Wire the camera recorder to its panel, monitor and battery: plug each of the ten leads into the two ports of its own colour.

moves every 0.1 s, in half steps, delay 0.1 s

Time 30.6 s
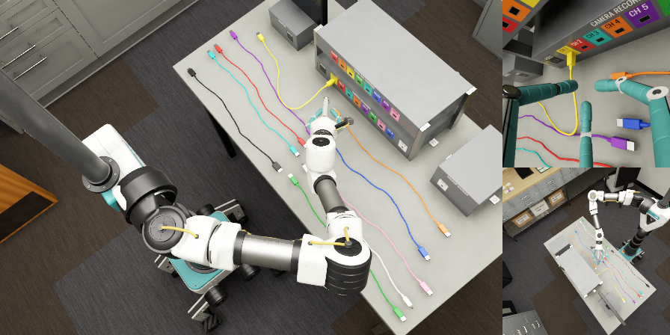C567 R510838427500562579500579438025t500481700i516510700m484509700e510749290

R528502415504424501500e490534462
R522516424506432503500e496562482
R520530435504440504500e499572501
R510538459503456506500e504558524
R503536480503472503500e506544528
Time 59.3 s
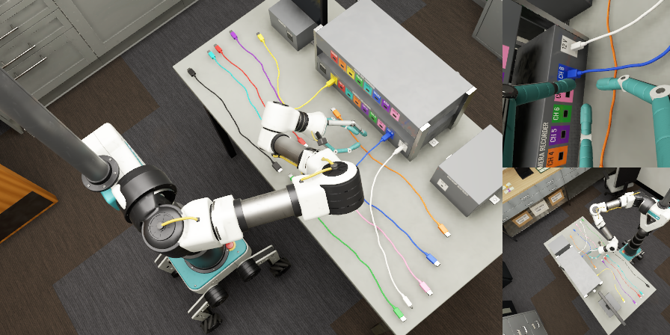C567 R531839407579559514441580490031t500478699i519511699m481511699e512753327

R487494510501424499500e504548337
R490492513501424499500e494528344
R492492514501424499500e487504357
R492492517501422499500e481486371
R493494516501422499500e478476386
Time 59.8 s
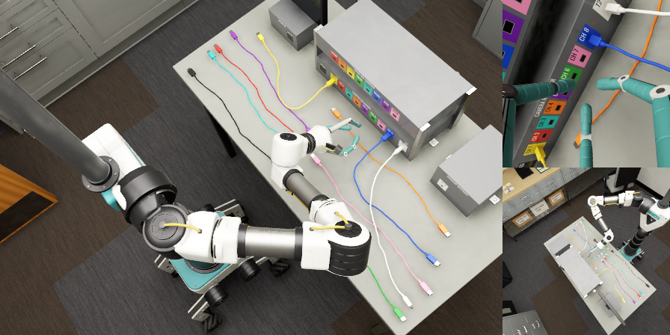C567 R529839412563559551454581463031t500478699i519511699m481511699e511758296

R494494517501422501500e477478404
R496494518501422501500
R497494520501422501500
R499496518500422500500
R500498520500424500500
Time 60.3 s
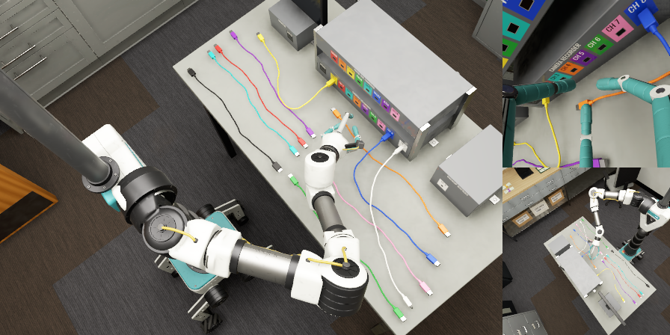C567 R525838418525559577482581444031t500478699i519511699m481511699e508754282

R500502523500424500500
R499514521500430503500
R499524518500438503500
R497530511501452501500
R496528507501468501500
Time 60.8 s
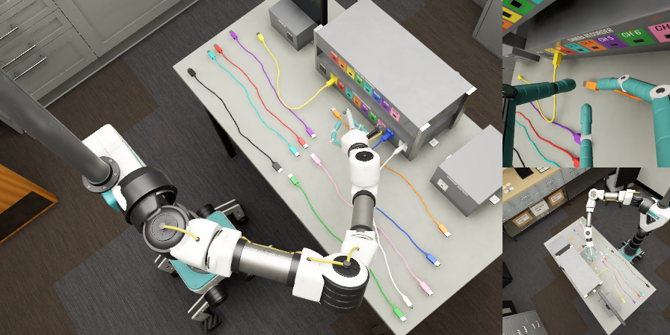C567 R523841422483559579512581442031t500478699i519511699m481511699e509760289

R496518501500482500500
R496508501500492500500
hold
hold
hold
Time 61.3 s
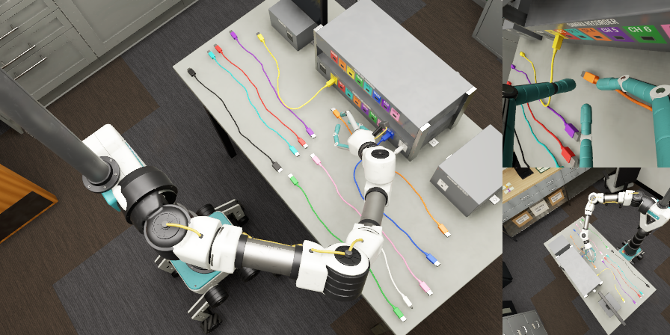C567 R523845422474559577518581444031t500478699i519511699m481511699e510762292

R492508517
R486520534
R479540555
R476550567
R476550561e502538558
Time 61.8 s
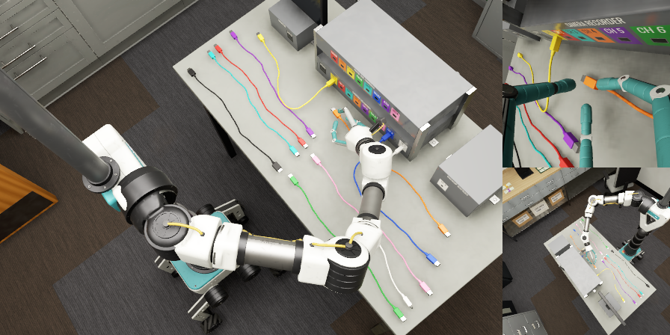C567 R520851430474559577518581444031t500478699i519511699m481511699e511767299

R482538547t500502500i498499500m502499500
R489524525t500504500i496498500m503498500
R494512511t500507500i494497500m506497500
Rt500510500i492495500m509495500
Rt500505498i494497498m506497498
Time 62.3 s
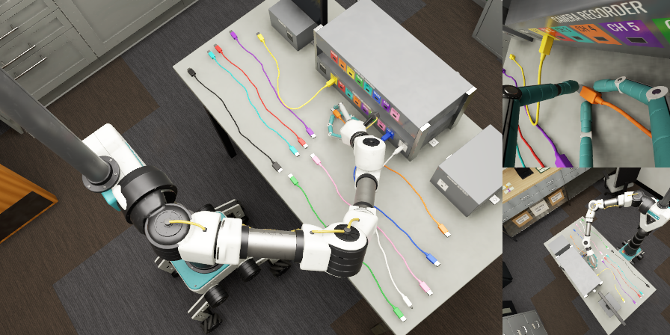C567 R518857436474559577518581444015t500488699i513507700m487507699e511771305

Rt500510496i485492494m514492494
Rt500515493i476487489m523487489
Rt500516494i474487488m525487489
R499496499t500512495m525489489
R499490493500504500500t500511496i475490489m525490489
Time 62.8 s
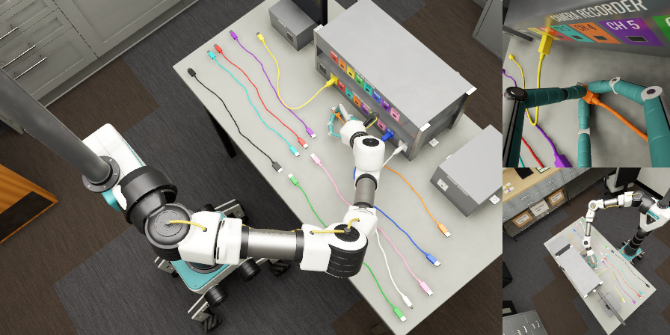C567 R518857436474559577518581444006t500494695i511503698m488503698e511771305

R500480486500510500500
R500470475500520500500m526490489
R500462472501534499500
R493464476501550499500t500510496
R487468484503562500500
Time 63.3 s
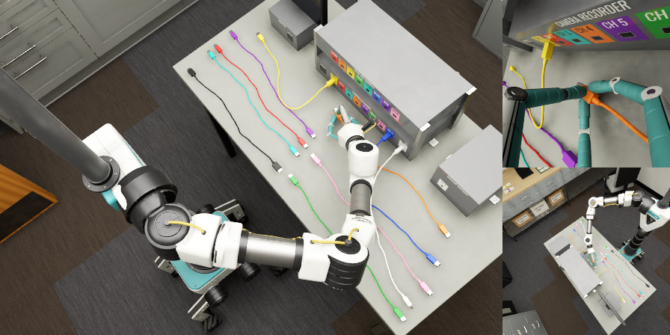C567 R520851432489558580508581442006t500494695i511503698m488504698e510767295

R482474493503570500500
R483478497503574500500i474491489m526491489
R483478500501576499500e497530511
R483480500501576499500i474491488e500538537
R483480503503576497500
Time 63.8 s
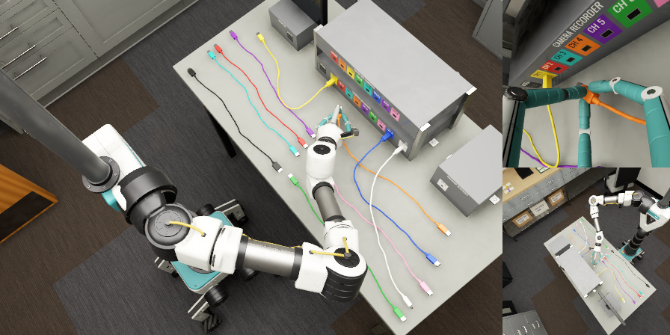C567 R519847431532557576477582448006t500495695i511503698m489504698e509771294

R487482504503574497500
R499490513501568496500t500509497m527491489
R513500521500558497500i473491488
R523510525500542497500
R526512525500526497500i473492488m527491488
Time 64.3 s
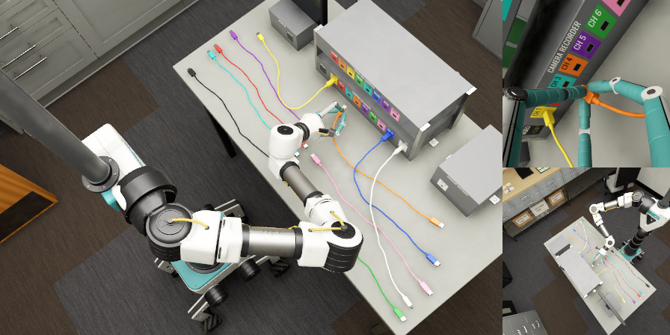C567 R522846432563556554457583464006t500495695i511503698m489504698e509780313

R517510517
hold
R503498503500502500500
Ri472492488
Rm528491488
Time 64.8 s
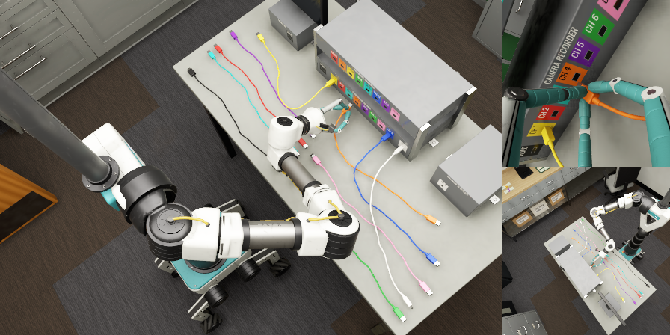C567 R525847434566555550456583467006t500495695i510504698m488504698e508782317

R499498501500502500500
R501498507500516500500
R507500513500530503500t500508497m528492488
R507500516500530503500
R506500511499518501500
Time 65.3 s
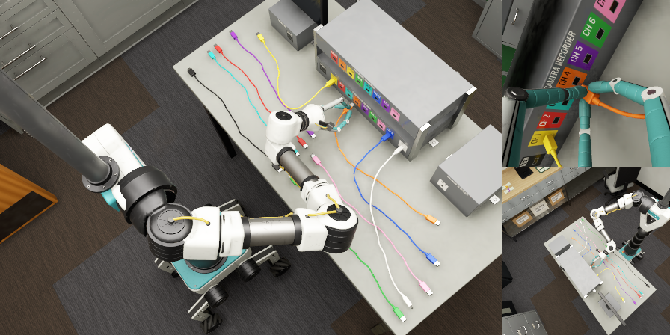C567 R527848435571556542451583473006t500495695i510504698m489505698e507784324

R506498506
R507498504m529492488
R507498507
R506498508i471493487
R504498507
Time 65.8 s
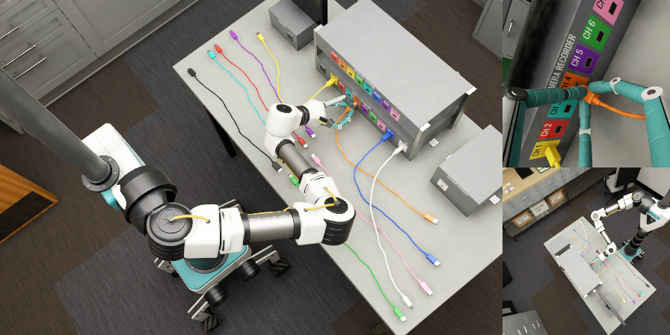C567 R529848437573557539450582474006t500495695i511504698m489505698e506784326

R506496506t500507498m528492488
R507496507e504490501
R509496508
R511496508
R514496508
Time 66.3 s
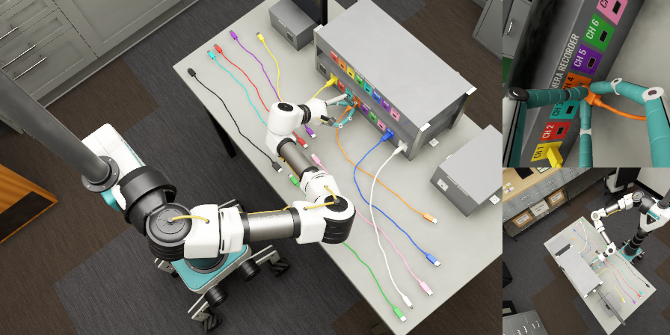C567 R530848438572557539450582474006t500496695i511506698m489506698e507783327

R514496508t500505498
R516496510m528491488
hold
Rt500503499
hold
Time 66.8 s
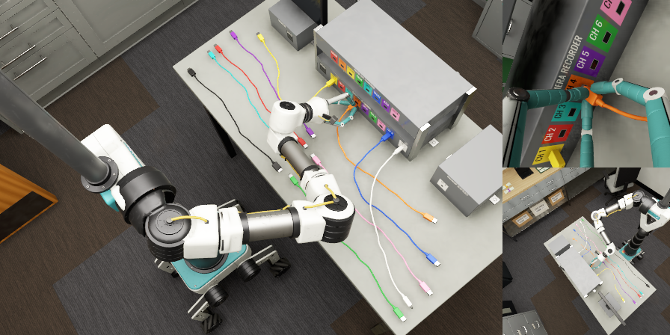C567 R531847438572557539449582473006t500498695i511507698m489508697e507783327

Ri470491487
Rt500502500
Ri478493491m521492492
R506498503t500501500i492498498m507497498
R501500501t500499500i501500500m499500500
R497500497t500498500i501500500m499500500
R493502496t500497500i501501500m499500500
R489500494t500497500i501502500m499501500
R487500493501498499500i501502500m499502500
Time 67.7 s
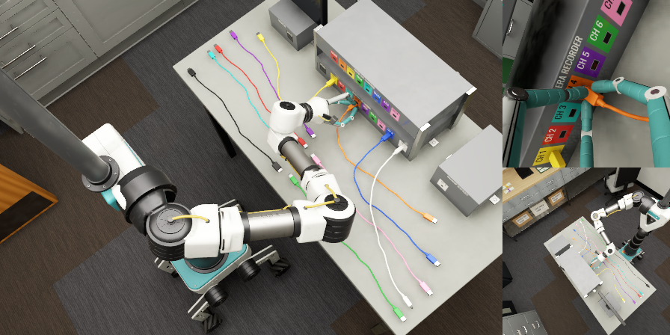C567 R531848438573557539450582474011t500495695i514507698m487508698e507783327

R483504489506492489500t500499500
R477508480513484476500t500492505i499500501m499499502
R470514476517476469500i498499501m500498502
R469516475520476469500t500492503m502498501
R477512483514482477500t500503499i496497498m505497498
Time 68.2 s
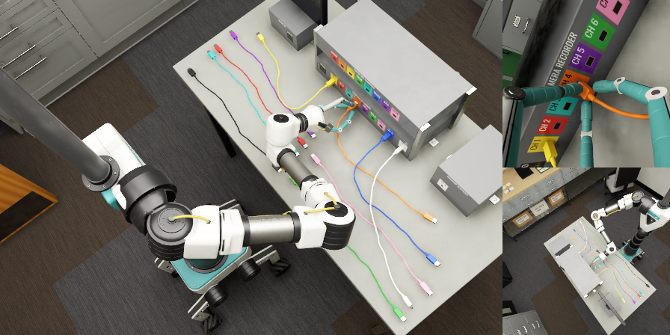C567 R527849435575544550464590476018t500486700i513508699m486509700e506788320

R486506492508490489500t500501500i500499500m501499500
hold
Rt500501501i500500501m500500501
Rt500504500i496498500m504498500
hold
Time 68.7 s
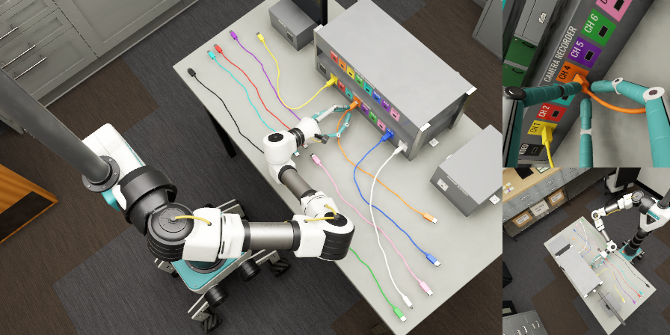C567 R525850434574536557471593479014t500488700i512507699m488507700e505790317

Rt500504498i495498498m505497498
Rt500509497i490494496m510494496
R501498504t500507498i492495497m508495497
R504496504i492495497
R510494507t500507498i491494497m507496498
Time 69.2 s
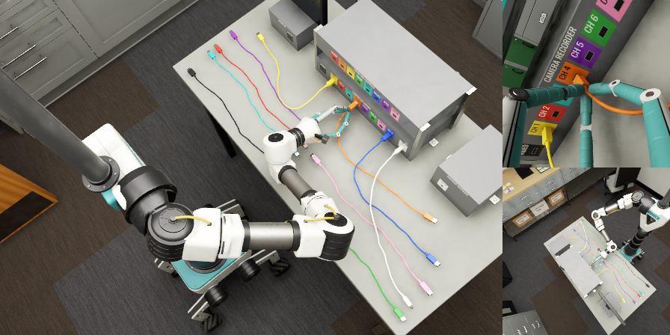C567 R525849434574536557472593479004t500492699i508506699m494504698e505790318

R516490510t500508497i490493496m508495497
R521488513t500509497i489492495m510494496
R527486515t500509497i487490495m511492495
R528488517t500509497i486489494m512491495
R528490517t500510496i484489493m513490494
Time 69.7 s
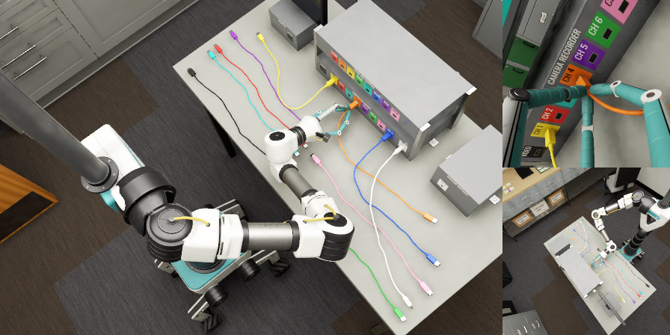C567 R527848435574536557471593478003t500495697i508507699m495506698e506788318

hold
hold
R523492511
hold
hold
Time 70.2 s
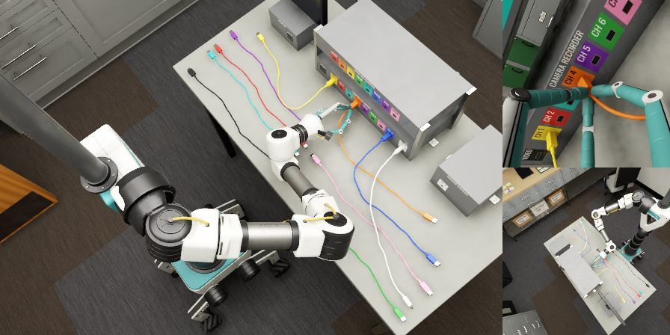C567 R527848436574537557471593478003t500497696i507510698m494507698e506788318

R509496506t500505499i487487495m512490495
R497498500t500498501i495492498m504494498e500498500
R492498497t500489503i504497500m495500501
R490496496t500487503i507500501m492502502
Rt500487503i507501501m492504502
R490494496t500495501
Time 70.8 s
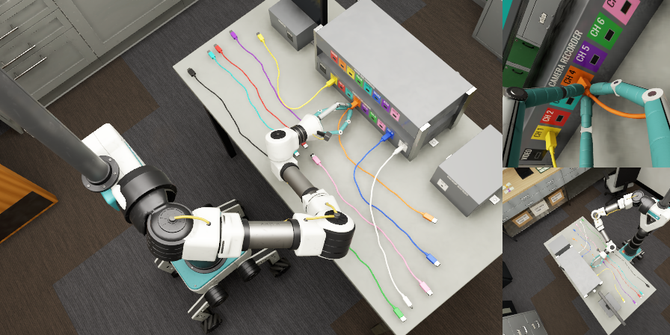C567 R526848435574536557471593479016t500485699i512507699m488507699e506788318

R489486494t500499500i501500500m499501500
R487478493t500498500i502501500m498501500
R486470489500494500500t500496500i504502500m496502500
R486464483499486501500
R487460473496472504500
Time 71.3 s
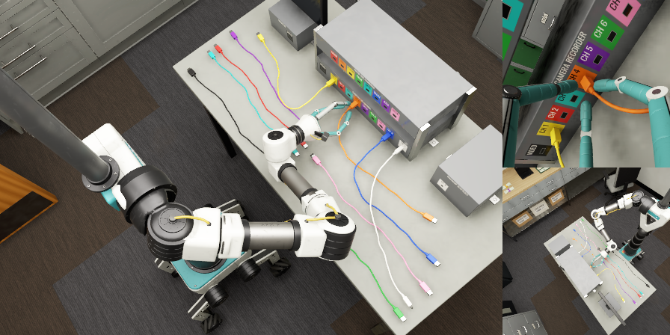C567 R524844433572536559472593477029t500479700i518510699m482510700e507786315

R487460462492458509500
R491464452487444510500
R494472446484434510500
R496482445482430510500
R497488443482428510500
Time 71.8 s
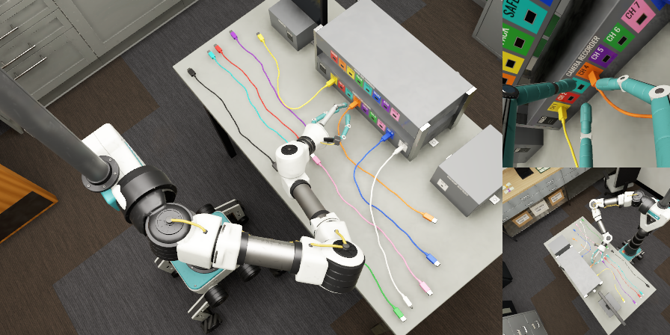C567 R521838425542546578479589459030t500478700i519510699m481511700e508770288

R497490441480426509500
R497492438480426506500
R496490434483426503500
R493492428484426501500e489464469
R490492417486424500500e487486470
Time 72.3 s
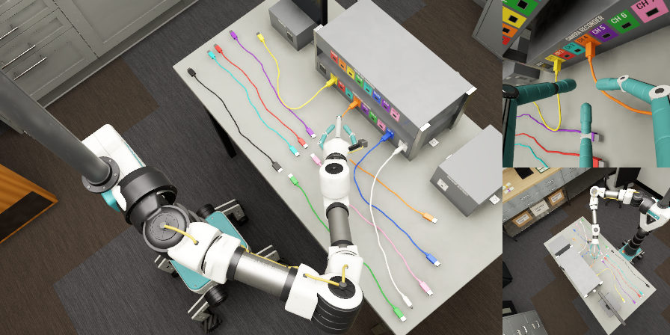C567 R518838413501557582501582443030t500478700i519510699m481511700e504756273

R487496405487426499500e490506479
R484498394494432500500e484516470
R481500388500442503500
R480514398504454504500
R481526417507466504500
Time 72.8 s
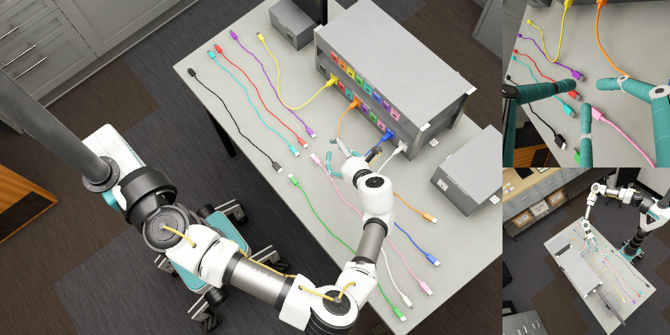C567 R512838389461561569531579448030t500478700i519510699m481511700e501757266

R487536448504474504500
R493538473503482503500
R496526493
hold
hold
